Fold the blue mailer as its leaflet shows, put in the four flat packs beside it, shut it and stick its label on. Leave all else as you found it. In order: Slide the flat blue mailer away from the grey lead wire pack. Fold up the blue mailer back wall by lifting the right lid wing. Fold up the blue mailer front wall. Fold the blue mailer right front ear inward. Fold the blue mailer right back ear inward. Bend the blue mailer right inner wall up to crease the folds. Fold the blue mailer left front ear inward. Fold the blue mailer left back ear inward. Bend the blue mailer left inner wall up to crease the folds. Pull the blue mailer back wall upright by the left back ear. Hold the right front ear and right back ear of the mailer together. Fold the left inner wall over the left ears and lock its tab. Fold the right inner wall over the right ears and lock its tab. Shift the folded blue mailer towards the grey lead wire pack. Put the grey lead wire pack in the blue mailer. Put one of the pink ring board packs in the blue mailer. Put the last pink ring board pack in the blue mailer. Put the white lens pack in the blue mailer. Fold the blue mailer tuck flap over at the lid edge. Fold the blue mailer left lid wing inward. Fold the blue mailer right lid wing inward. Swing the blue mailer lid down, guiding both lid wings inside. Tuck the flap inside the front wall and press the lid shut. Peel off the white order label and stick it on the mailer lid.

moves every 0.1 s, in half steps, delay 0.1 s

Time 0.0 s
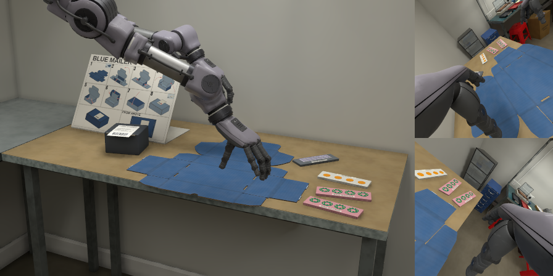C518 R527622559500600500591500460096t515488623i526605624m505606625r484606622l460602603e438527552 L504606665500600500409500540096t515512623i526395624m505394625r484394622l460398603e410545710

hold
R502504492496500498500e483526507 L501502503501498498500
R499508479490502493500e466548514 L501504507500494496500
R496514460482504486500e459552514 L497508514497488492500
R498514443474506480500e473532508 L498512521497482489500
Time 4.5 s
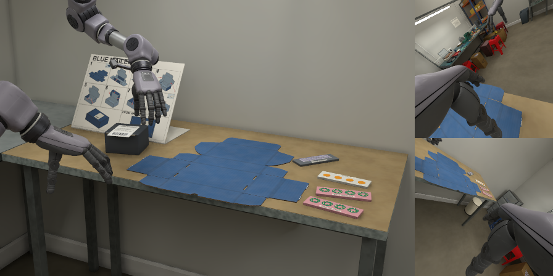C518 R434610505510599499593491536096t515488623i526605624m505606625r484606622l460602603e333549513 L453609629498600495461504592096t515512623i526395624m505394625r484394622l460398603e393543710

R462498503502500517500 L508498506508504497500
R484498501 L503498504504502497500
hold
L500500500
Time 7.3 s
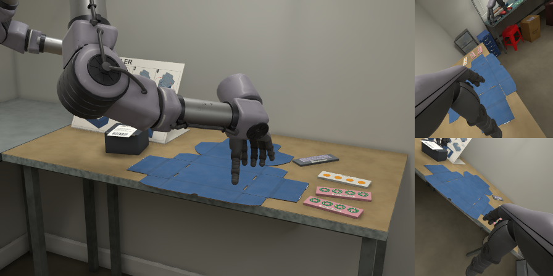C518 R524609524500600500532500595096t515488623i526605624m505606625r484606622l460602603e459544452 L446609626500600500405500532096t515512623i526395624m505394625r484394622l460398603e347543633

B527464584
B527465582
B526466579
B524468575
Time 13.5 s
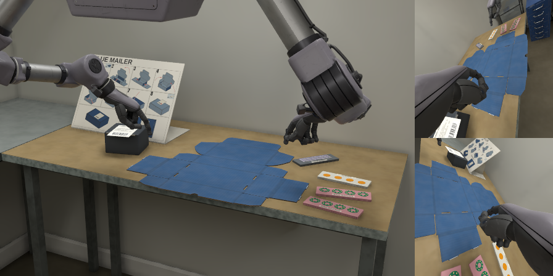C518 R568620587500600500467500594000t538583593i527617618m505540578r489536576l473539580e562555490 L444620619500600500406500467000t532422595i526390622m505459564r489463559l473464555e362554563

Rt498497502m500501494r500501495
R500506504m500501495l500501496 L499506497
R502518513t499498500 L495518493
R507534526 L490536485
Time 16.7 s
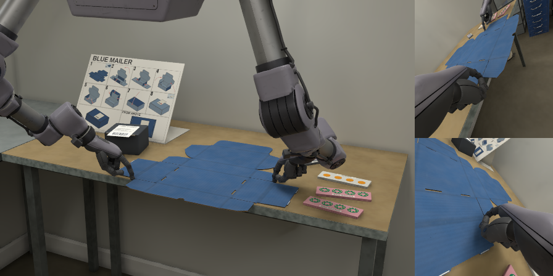C518 R560650592500600501465499594000t533578594i526610621m505540564r489537558l473536555e543569504 L431651603501600500407501463000t532422595i527389620m505459564r489463559l473464555e372555544

R469506464i500498501 L474502468i500501501
R477504470 L483500477
R483504476 L489500483i500499500
R488504480i500496502 L491500486i500497499
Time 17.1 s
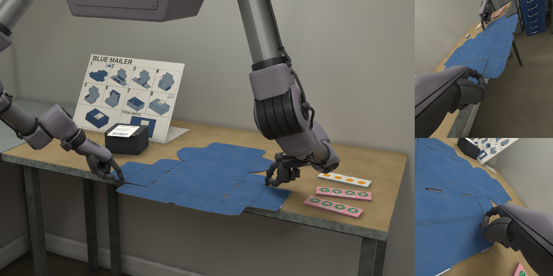C518 R555651585500600501465499594000t533578594i527612621m505540564r489537558l473536555e540568497 L426651597500600500407500464000t532422595i526392622m505459564r489463559l473464555e370552541

hold
Ri500495502
Ri500496502 Li500496499
Li500496498
R498504495i500496501 L499500497
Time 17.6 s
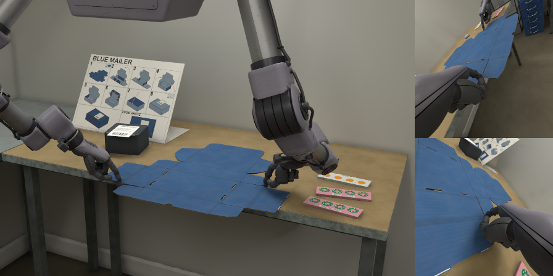C518 R554651584500600501465499594000t533578594i527612621m505540564r489537558l473536555e539568496 L425651596500600500407500464000t532422595i526392622m505459564r489463559l473464555e369551540

R506494501i500497501 L490490493
R515480506 L480476487i501495498
R514460507i500495501 L483460489
R512448511497500501500i500499500 L497450496502500496500i500501501
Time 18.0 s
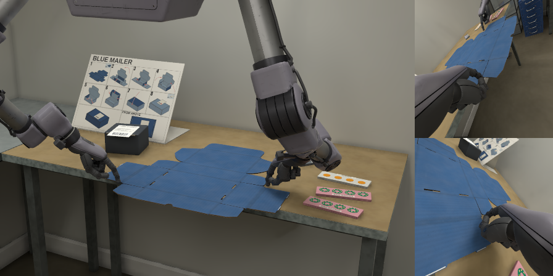C518 R556648584500600500464500593000t533578594i526609622m505540564r489537558l473536555e541567496 L422648594500600500407500464000t532422595i527387620m505459564r489463559l473464555e367548539

R521452542489504503500i500501499 L534468504508498484500i500503501
R537462580479506505500i500503499 L567494510517496473500
R550466607476510508500 L591510516521496464500
R549470614473510508500 L594512518524496463500
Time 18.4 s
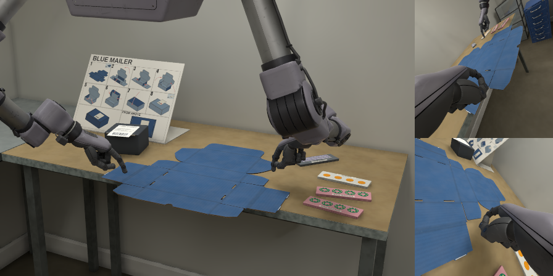C518 R561639594497600491467508594000t533578594i526609621m505540564r489537558l473536555e547567502 L431643595513599508408514463000t532422595i526390621m505459564r489463559l473464555e369547535

R535476615473510508500 L593512517524496463500
R522482618473510508500 L591514516523496465500
R509488620473512508500 L588532512521496468500
R500494622474510507500 L579548508517496473500
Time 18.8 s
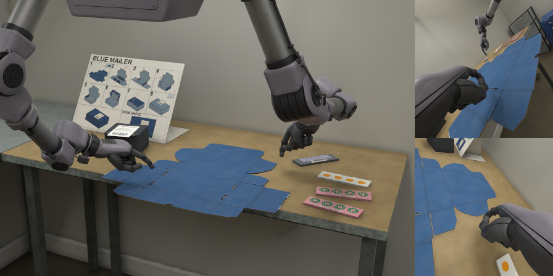C518 R567635617489596473473524593000t533578594i526610621m505540564r489537558l473536555e552569532 L451645599537590523417543465000t532422595i526390621m505459564r489463559l473464555e390557529

R485508612477510506500 L555548502511498483500
R470522600478510507500 L530538500
R463532566481508506500 L510524498
R465532536487504504500 L503516499
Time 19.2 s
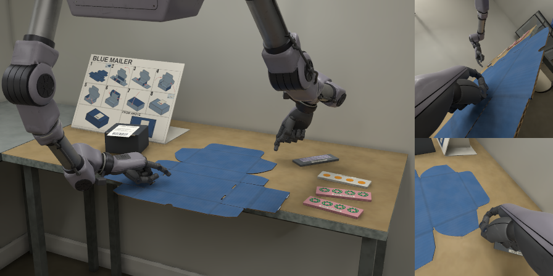C518 R563637638482589458478538590000t533578594i526610621m505540564r489537558l473536555e553561564 L461654600546584530422554467000t532422595i526390621m505459564r489463559l473464555e404564534

R480522512493502501500 L500512500
L498512499
L500510500
L502512501
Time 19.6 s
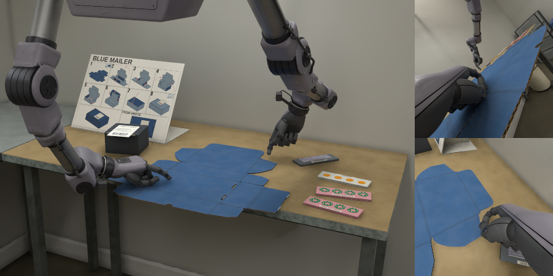C518 R560640641480586454479542588000t533578594i526610621m505540564r489537558l473536555e553553575 L461656600546584530422554467000t532420593i526390621m505459564r489463559l473464555e405565536

L502512501t500503503
L504512502
Lt501504504
Li500501501
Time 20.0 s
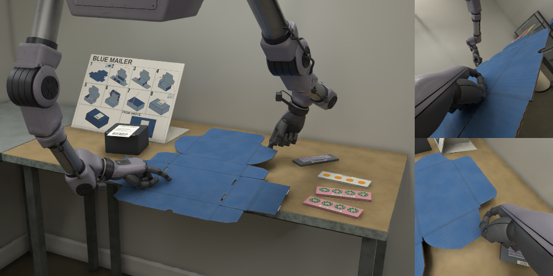C518 R559640641480587454479542588000t533578594i526610621m505540564r489537558l473536555e553554575 L461657600546584529423554467000t532419591i527388620m505459564r489463559l473464555e405566538

Lt501505506i500502501
Lt501506506
Lt500507507i500503501
hold
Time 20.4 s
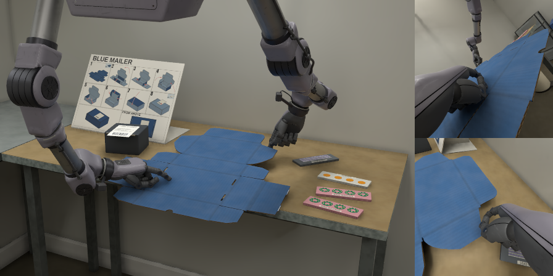C518 R560640641480587454479542588000t533578594i526610621m505540564r489537558l473536555e553554575 L461657600546584529423554467000t533420591i527389621m505459564r489463559l473464555e405566538

Lt500507508
Lt500507508i500503502
R501498498 Lt501508508
R500494496
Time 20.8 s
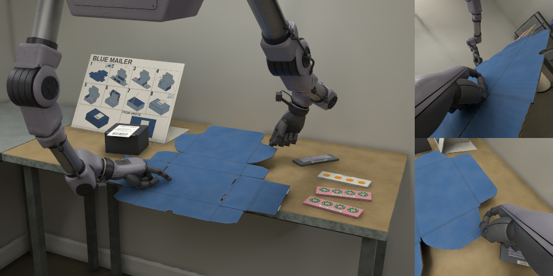C518 R560640641480587454479542588000t533578594i526610621m505540564r489537558l473536555e553554575 L462657600547583529423555467000t532420593i527389621m505459564r489463559l473464555e405566538

R498490490 L502510501t501508508i500502501
R494486481 Li500501500
R492488476 Lt500509509
R493494478 Li500501500
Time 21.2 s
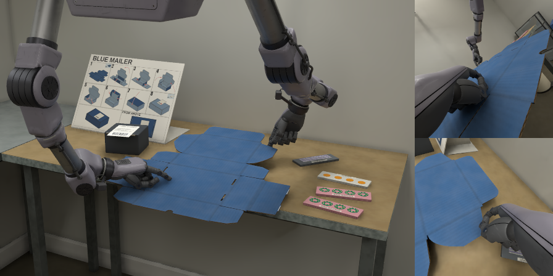C518 R559638638480587454479542588000t533578594i526610621m505540564r489537558l473536555e552558570 L462657600547583529423555468000t533421593i527389621m505459564r489463559l473464555e405566538

R496498487 L502510501497500505500i500503501
L500508500492500511500
R499498497 L500506500487498516500
R499492497 L500504500486498518500t500509509i500504501
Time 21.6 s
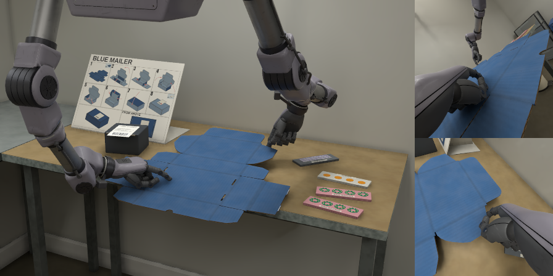C518 R558638636480587454479542588000t533578594i526610621m505540564r489537558l473536555e550561566 L462657600544586526421551466000t533422594i527389621m505459564r489463559l473464555e405566537

R498478490502498501500 L498506499484500517500
R496450482506494501500 L498506499484500517500
R495430470512488504500 L496506498487500516500
R492424460518480505500
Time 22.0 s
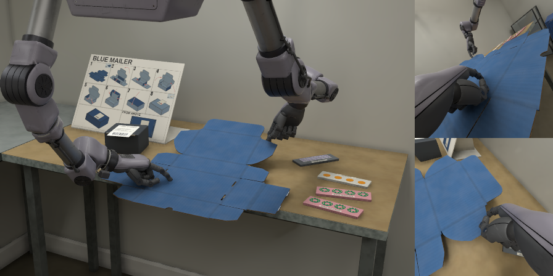C518 R557631634481588457477539589000t533578594i527611621m505540564r489537558l473536555e549564561 L461656599536591518417540461000t533425598i527389620m505459564r489463559l473464555e403564535

R490426450522474505500
R486430441523470503500i500498501 Lt501503502
R482440432521468504500
R476452424521468504500i500497501 Lt501502501i499506503
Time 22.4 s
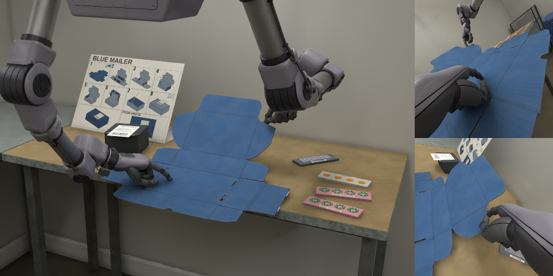C518 R556615624486594469461524589000t533578594i527612620m505540564r489537558l473536555e550568546 L461655599535592516417539461000t533427600i527388620m505459564r489463559l473464555e402564535

R473462418520468501500i500496502 Lt500501501
R471470417521468499500 Lt500501500
R473476423521468499500 Lt500501500i499508503
R475482422519468499500 Lt500499500
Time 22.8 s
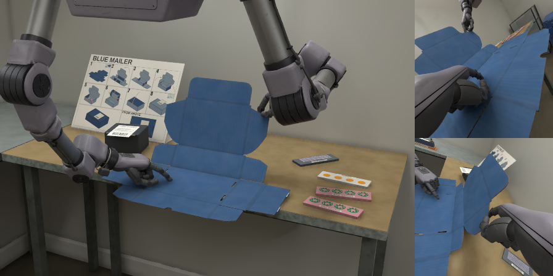C518 R550608609492598481442511581000t533578594i526610622m505540564r489537558l473536555e551570528 L461656599535592516416539461000t533426598i527388621m505459564r489463559l473464555e402564535

R474488421517470498500t500501500
R472496420513478498500 L503510499499498506500t500499500i499509503
R470502419510486498500i500499500 Lt500498499
R468510418504492500500 Lt500498498i499509503
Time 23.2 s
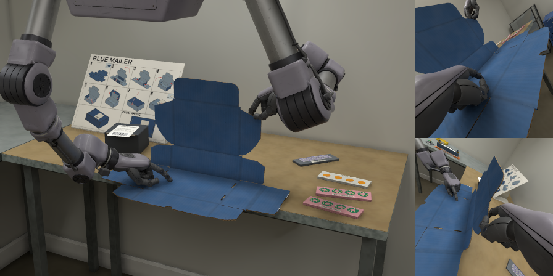C518 R544605594496600491429504570000t533578595i526610622m505540564r489537558l473536555e553567509 L461656599535592516416538461000t533425597i527388621m505459564r489463559l473464555e402564535

R468518418t499500499 Lt500498498i499509503
R466526419i500498500 Lt500498498
R465536421
R468546422t498502498i500497501
